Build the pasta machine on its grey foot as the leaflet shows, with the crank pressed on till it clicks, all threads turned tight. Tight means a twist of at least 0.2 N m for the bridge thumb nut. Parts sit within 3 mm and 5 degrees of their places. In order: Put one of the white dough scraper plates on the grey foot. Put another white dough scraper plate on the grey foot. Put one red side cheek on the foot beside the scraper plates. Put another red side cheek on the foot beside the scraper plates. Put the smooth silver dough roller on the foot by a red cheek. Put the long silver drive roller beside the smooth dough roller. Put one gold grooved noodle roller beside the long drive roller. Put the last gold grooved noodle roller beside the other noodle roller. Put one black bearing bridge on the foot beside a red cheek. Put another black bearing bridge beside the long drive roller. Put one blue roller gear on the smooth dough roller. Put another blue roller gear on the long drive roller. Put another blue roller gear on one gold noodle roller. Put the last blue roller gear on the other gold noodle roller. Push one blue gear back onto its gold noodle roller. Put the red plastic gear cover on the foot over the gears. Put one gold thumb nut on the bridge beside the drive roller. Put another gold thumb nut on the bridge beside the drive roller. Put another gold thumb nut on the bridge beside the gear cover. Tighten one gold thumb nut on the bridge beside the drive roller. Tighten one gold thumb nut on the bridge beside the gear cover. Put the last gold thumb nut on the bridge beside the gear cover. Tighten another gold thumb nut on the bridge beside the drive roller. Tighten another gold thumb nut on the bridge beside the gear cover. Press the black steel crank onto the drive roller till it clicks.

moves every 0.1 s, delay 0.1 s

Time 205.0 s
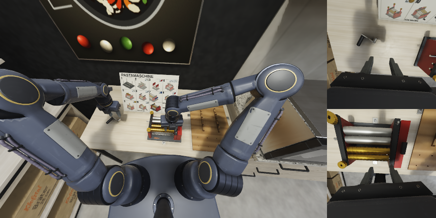C554 R518651320500600500599500511046e587553307 L425651345500600500600500491046e424540286 E497555

R553506496500485500500e534494461
R553508496500485499500e528495460
R551510496500486499500e522496462
R551512496500485499500e519497462
R551514496500485500500e515498466
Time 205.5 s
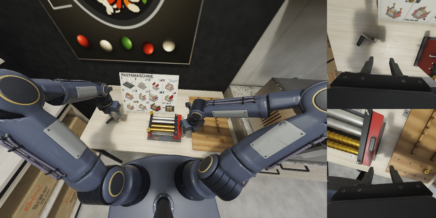C554 R542654319500600500594500534046e599550289 L425651345500600500600500492046e424540286 E497555

R551516496500485500500e513500470
R550516496500486499500e513502474
R550517496500486499500e513505477
R550517496500485499500e513507479
R549516496501485499500e514509481
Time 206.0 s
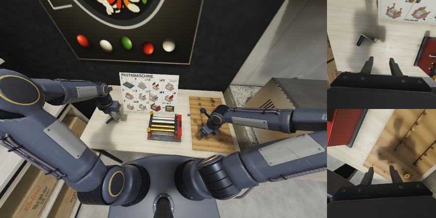C554 R572664317500600499580501560046e608552271 L425651345500600500600500492046e423540286 E497555

R548516496501486499500
R548517497500486500500
R547516497500486500500
R540514497500488499500
R530510497500491499500e510512490
